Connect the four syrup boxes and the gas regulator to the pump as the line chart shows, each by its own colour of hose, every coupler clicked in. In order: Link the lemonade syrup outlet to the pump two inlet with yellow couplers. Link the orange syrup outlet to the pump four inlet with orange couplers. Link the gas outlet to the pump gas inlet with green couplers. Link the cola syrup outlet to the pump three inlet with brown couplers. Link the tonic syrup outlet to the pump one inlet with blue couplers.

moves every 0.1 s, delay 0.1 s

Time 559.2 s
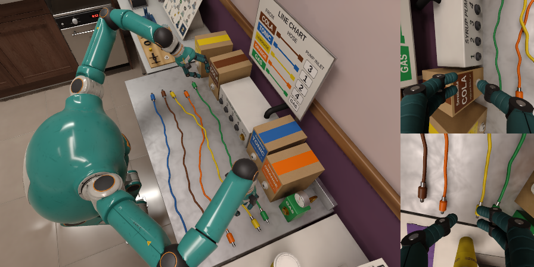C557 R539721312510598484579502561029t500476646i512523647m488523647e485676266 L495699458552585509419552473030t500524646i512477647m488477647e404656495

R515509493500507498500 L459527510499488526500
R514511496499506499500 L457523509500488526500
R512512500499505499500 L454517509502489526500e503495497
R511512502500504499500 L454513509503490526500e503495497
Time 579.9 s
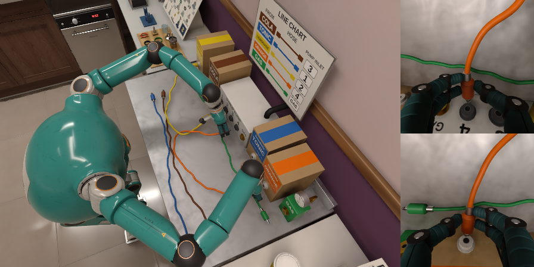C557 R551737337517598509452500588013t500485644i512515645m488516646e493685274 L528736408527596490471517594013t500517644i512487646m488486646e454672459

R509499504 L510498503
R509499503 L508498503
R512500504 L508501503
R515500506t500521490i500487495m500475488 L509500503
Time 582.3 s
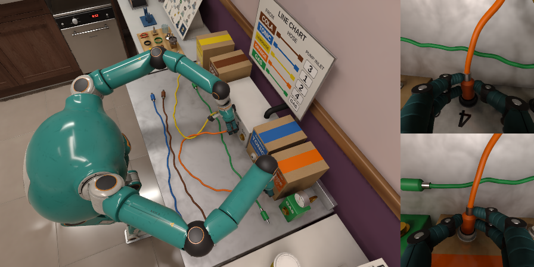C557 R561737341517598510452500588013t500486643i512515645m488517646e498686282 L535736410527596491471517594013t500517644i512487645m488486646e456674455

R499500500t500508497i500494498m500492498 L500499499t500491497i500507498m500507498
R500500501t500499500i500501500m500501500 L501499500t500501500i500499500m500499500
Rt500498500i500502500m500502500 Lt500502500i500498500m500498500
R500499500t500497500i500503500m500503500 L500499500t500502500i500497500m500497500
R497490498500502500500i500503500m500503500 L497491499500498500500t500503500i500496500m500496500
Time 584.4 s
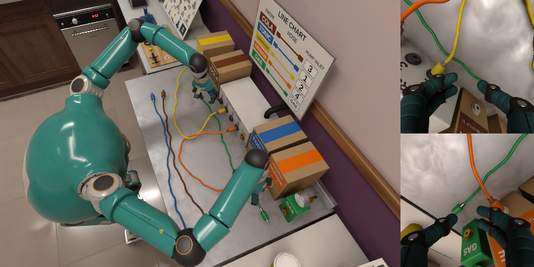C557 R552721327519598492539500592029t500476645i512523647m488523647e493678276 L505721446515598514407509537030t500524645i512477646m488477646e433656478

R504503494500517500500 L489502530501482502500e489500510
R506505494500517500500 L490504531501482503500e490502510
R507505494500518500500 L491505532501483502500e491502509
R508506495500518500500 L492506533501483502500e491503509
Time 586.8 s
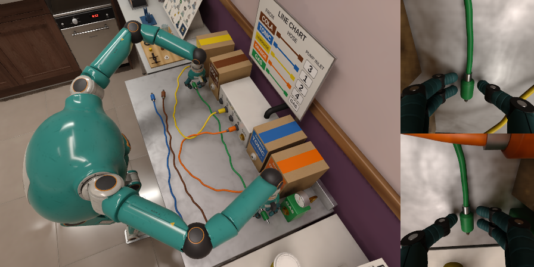C557 R562746317509598482592498538029t500476645i512522646m488523647e498687281 L492746487493598519407501463030t500524645i512477645m488477646e427668490

hold
Rt500503500i500497501m500495500 L500503501t500497500i500502501m500503500
Rt500504500 Lt500496500i500503501m500504500
Rm500494499 Li500503501
Rt500504501i500497501m500494500 Lt500496501i500503501m500504501
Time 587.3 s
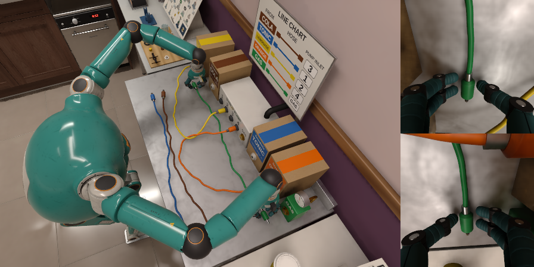C557 R562746317510598482592498538024t500479645i512521646m488519647e498687281 L493746487493598519407501463025t500522645i512479646m488480646e426668490

Rt500504501i500496501m500494500 Lt500496500i500504500m500504500
Rt500502500m500498500 Lt500496500i500504500m500505500
R499505499499499502500t500499499i500495500m500501499 Li500504500m500506500
Rt500499499 Lt500501500i500504501m500501500
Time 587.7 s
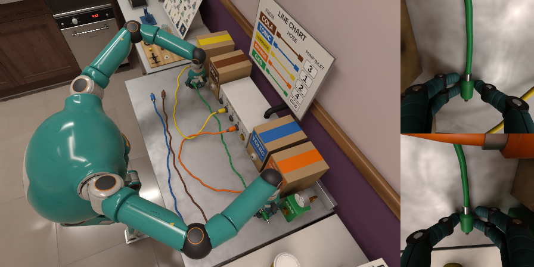C557 R562746317510598482592498538021t500481646i512520647m488516647e498687281 L493746487494598519407501463019t500518645i512481646m488483647e426668490

R498505499i500494500
Ri500495500 Li500504501m500500499
Ri500495500 Lt500499500i500505500
Ri500495500 Lt500499500
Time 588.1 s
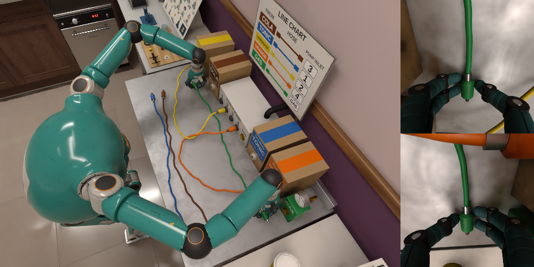C557 R562746317510598482592498539021t500480645i512517646m488518646e498687281 L493746487494598519407501463020t500520646i512483647m488483647e426668490

Li500505500
Li500505500
Ri500496500 Li500500501
Rm500501500 Lt500486495i500509497m500510497
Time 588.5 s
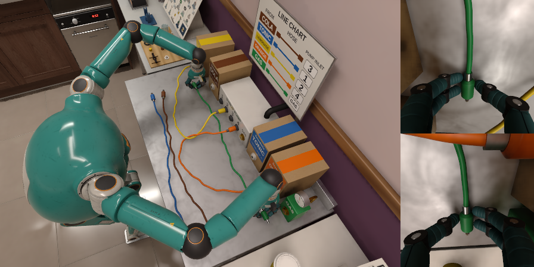C557 R562746317509598482592498539020t500479645i512516646m488517646e498687281 L493746487494598519407501463018t500520646i512485647m488483647e426668490

Ri500499500 Lt500473487i500518492m500520492
Rt500513495i500491497m500491497 Lt500466480i500526487m500527487
Rt500525488i500482492m500481492 Li500526487
Rt500533481i500474487m500474488 Lt500469482i500526487m500527487
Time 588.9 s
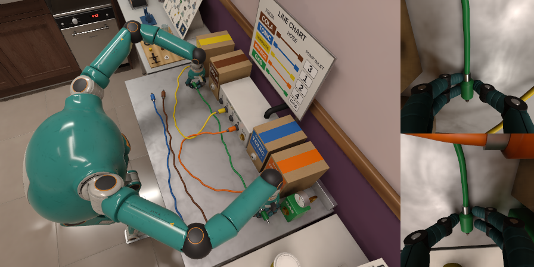C557 R562746317509598482592498539016t500482644i512515646m488516646e498687281 L493746487493598519407501463013t500515644i512486646m488484646e426668490

Rt500530483i500474488
Lm500528486
Rt500528485m500475488
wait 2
R496497498499499501500 L494494498500501501500
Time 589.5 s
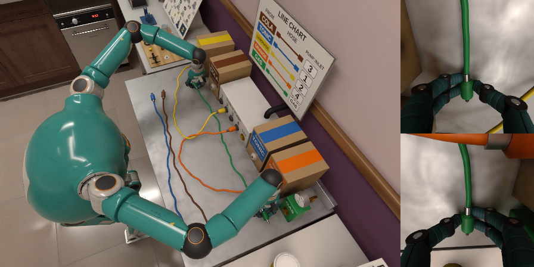C557 R562747317509598482592499539013t500485643i512514645m488516645e498687281 L493746487493598519407501463012t500515644i512486646m488484646e426668490

R493489497499498501500 L487485495500502501500
R491480496500495500500t500526486i500476489m500476489 L480476490500504500500t500472484i500525488m500526487
R489478495500491500500t500520491i500481492m500481492 L472475486500505499500t500477489i500520491m500522490e474483508
R490485494499488500500t500519492m500482493 L464482480500506499500t500479490i500519492m500520491e470485509
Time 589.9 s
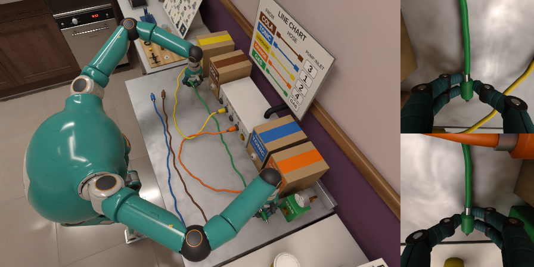C557 R559741316510598482590499544013t500484643i512514645m488516645e495684277 L486739484494598519406501467013t500515644i512487646m488484646e418663493

R493493495500487500500i500482492 L459490475500508500500t500476488i500522491m500523490e469490510
R495498496500486500500 L458494472499509500500t500472485i500524489m500525488e470494510
R495498495500486500500 L461493469499510499500t500469482i500526486m500528486
R494499495500486500500 L468493463499513498500i500526486
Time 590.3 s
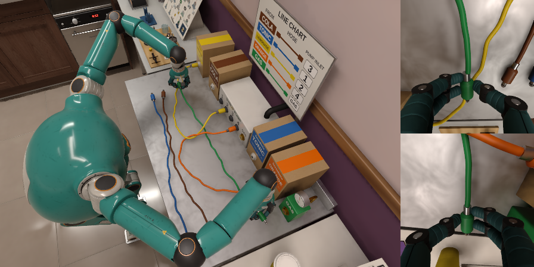C557 R556738314513598484579499562014t500483644i512514646m488515646e491682272 L469734473499598520402503479013t500516644i512487646m488485646e405659496

R494498495500486500500 L478493459499515498500
R495498495500486500500 L491493458499517499500
R495499495500486500500 L502494458498517499500t500472485i500524488m500526488e518488488
R495499495500486500500 L511494459498517498500t500477489i500520491m500521491
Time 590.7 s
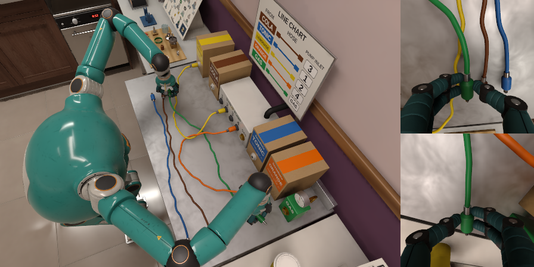C557 R553737311517598487564499577014t500483644i512514646m488515646e488681267 L462731454506598518400506502012t500516644i512487646m488485646e407656494

R495498495500486500500 L516494460498518497500t500479490i500519492m500520491
R495498495500486500500 L518494460498518497500
R494498496500486500500 L518494461499517498500e526491480
R495498496500486500500 L519495461499517498500e526492478
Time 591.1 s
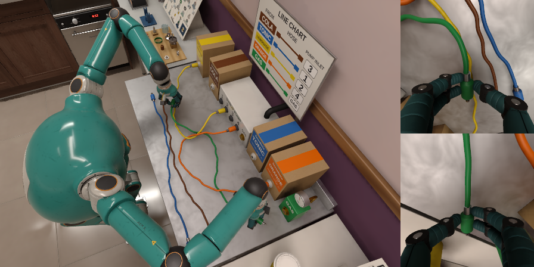C557 R551736309520598492543499590014t500483644i512514646m488515646e484680263 L470728434515598513406511532013t500516645i512487646m488485646e419652486

R496499495499486501500 L519494461498518497500e524495479
R498499496500486500500 L519494461498518497500e523497480
R500499497500486500500 L520494462498518497500e522498479
R502499497500486500500 L522496463499518497500
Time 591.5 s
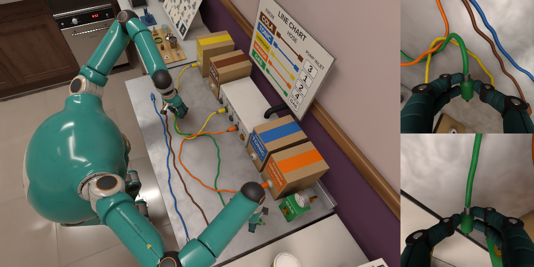C557 R550736308521598495523500597014t500483644i512514646m488515646e481679261 L479725417522597506418515555013t500516645i512487646m488485646e430650476

R505500498500486500500 L525496464499518497500
R506500499500486500500 L529498466498517497500
R506500499500485500500 L533500470498517497500e521508480
R506500499500486500500 L538502475498517497500e520510481
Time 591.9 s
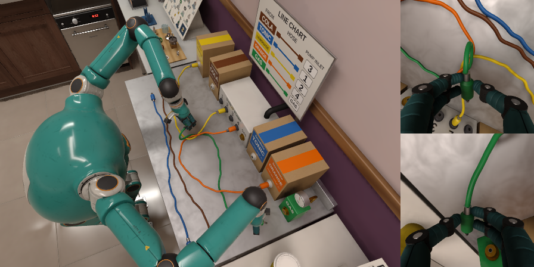C557 R552735307521598500504500600014t500483644i512514646m488515646e481679260 L490724404526597499434518573013t500516645i512487646m488485646e440653467

R506500498500486500500 L541503478498516497500t500477489i500520490m500521490
R506500499500486500500 L544505482498515497500t500474486i500523488m500524488
R506500499500486499500 L544507487499514497500t500471484i500525487m500526487
R506500499500486499500 L543508490499513497500t500469482i500526486m500527486
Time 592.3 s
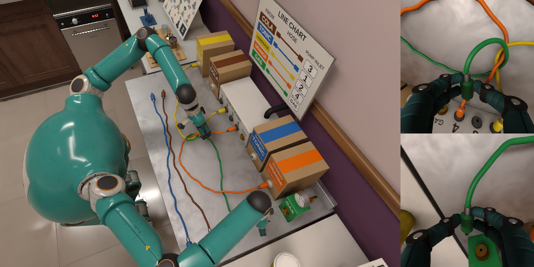C557 R554735307521598504483500599014t500483644i512514646m488515646e481680261 L508726395528596491454522586013t500516645i512487646m488485646e449660459

R506501499499486500500 L541510491499512498500e515519483
R510502501499487500500 L535514496499509498500t500470483
R514503503500488500500 L528518501499506498500
R515504505500491500500 L521519504499504498500t500472485i500524488m500526488
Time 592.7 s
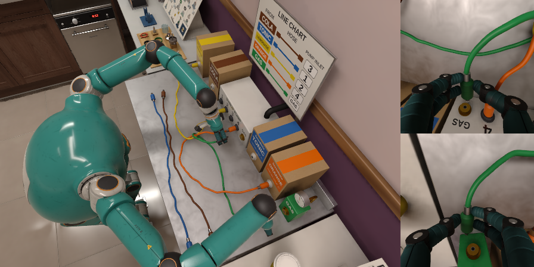C557 R559736307520598508461500592014t500483644i512514646m488515646e484681263 L526732393529595485469523592012t500516645i512487646m488485646e456669452

R513505505500495500500 L515516504t500477489i500520490m500521490
R508503503 L508509502500501499500t500479490i500519491m500520491
L502503501
hold
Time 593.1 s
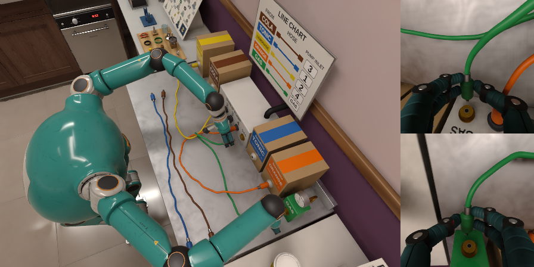C557 R563738309519598509457500590014t500483644i512514646m488515646e487683266 L530737394529594485472524593013t500516645i512487646m488485646e457674451

hold
R500500500500499500500
hold
hold
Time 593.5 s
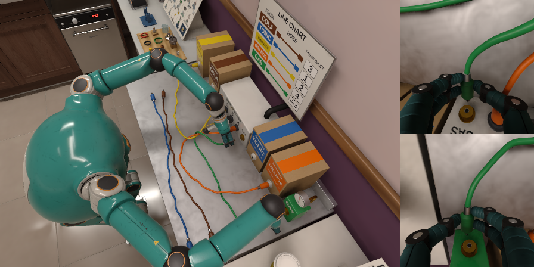C557 R563738309519598509456500590014t500483644i512514646m488515646e486683265 L530737394529594485472524593013t500516645i512487646m488485646e457673452

hold
R506499505 L507498502500499500500
R512498509500500501500e511500514 L513496503500498500500
R514498509499499501500 L513497503500498501500
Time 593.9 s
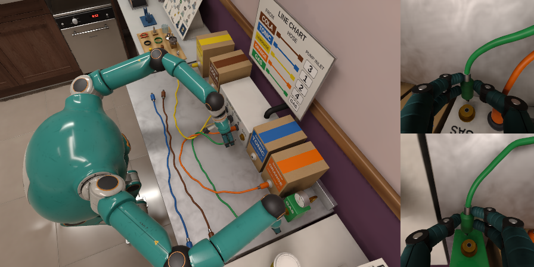C557 R564737310519598510456500590014t500483644i512514646m488515646e489683268 L532736395530594485471524593013t500516645i512487646m488485646e458674450

R511498506 L510499503t500477489i500520491m500521490
R509500504m500482491 L509500503t500473487i500522489m500524489
R509499503 L509500503t500470484i500525487m500526487
R511500504 L511500504t500469483m500527486
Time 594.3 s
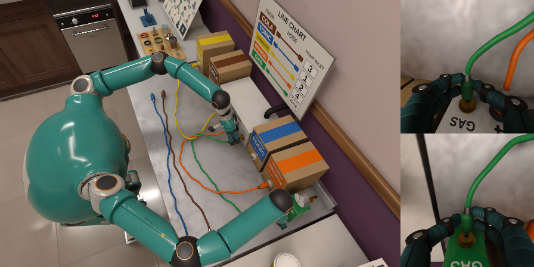C557 R569737313518598509455500590014t500483644i512514646m488515645e492684273 L537736396529595485469524592013t500516645i512488646m488485646e459676447

R513500505 L513500505
R515500506t500521490i500481491m500481491 L515499506
R516500506t500524488i500478490m500479490 L516499506
R514500506t500527486i500476488m500476488 L515499506499499498500t500467481m500525488
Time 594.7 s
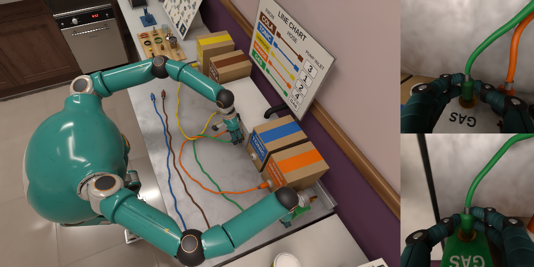C557 R573737314517598508455500590014t500483644i512514645m488515645e496685279 L540736397528595485470523592012t500517645i512488646m488486646e460678444

Rt500530482m500476489 L513499505
R510500504
hold
hold
R507500503 L508499503e498494501
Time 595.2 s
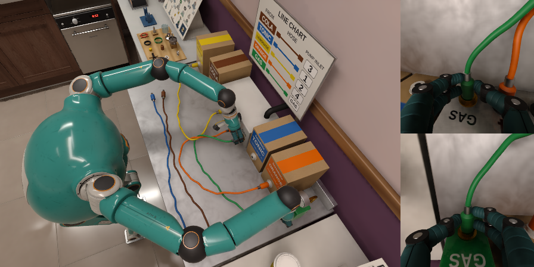C557 R573737314517598508455500589013t500484644i512514645m488515645e496686279 L540736397528595485469524592012t500516645i512488646m488486646e460679444

R503500502 L505499502
R499499500 L501499500
R497499499 L498499499
R497499499
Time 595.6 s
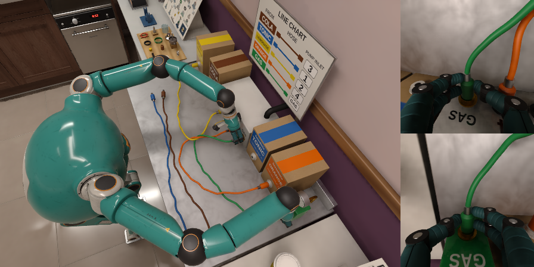C557 R573737314518598509455500589013t500484644i512514645m488515646e495685276 L540736397529594485469524592012t500516645i512488646m488485646e460676446

Rt500527485i500477490m500478490 L499499499
Rt500528484i500477489m500477489
Rt500529483i500476488m500476488
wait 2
R499499499t500516493i500487495m500487495 L500499499t500482492i500513495m500514495
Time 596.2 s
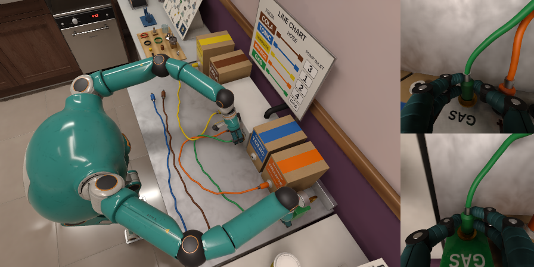C557 R573737314519598509455500589013t500484644i512514646m488515646e494685276 L540736397529594485469524592012t500516645i512488646m488485646e459676446

R500499500t500499500i500499500m500499500 L502499500t500499500i500501500m500501500
Rt500498500i500501500m500501500 Lt500501500i500499500m500499500
R500498499500501500500t500498500i500503500m500503500 L501498499t500502500i500497500m500497500
R497491498500502500500t500498500i500504500m500504500 L498491499501499500500t500502499i500496499m500496499
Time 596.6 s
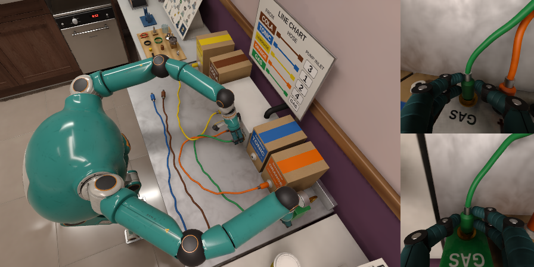C557 R573736314518598509456500590018t500481644i512516646m488517646e495685276 L540736397529594485469524592017t500520646i512486646m488484646e460676445

R492481497500504500500t500498500 L494483499501497500500t500504499i500492500m500494500
R485475496500509500500i500504500m500503500 L486477502501494501500t500505499
R480475495500514500500t500498501i500504500m500503500 L478476508501491502500t500503501i500494501m500496501
R478483496500516500500t500497501i500504500 L472482518501489503500t500501501e485476523
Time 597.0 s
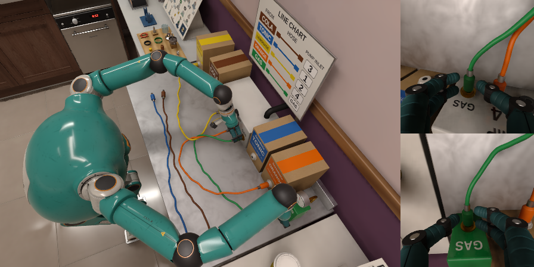C557 R567727312520598506468500595024t500479644i512520646m488521646e491681272 L534727398529595489461523589028t500524645i512479646m488479646e457669449

R477491497500517500500 L468490525502487503500
R478494497500518500500t500498501 L466494529502486503500m500499500
R478494496501518501500 L465494529502486503500
R477494496501518501500t500499500m500501500 L465495529502485503500
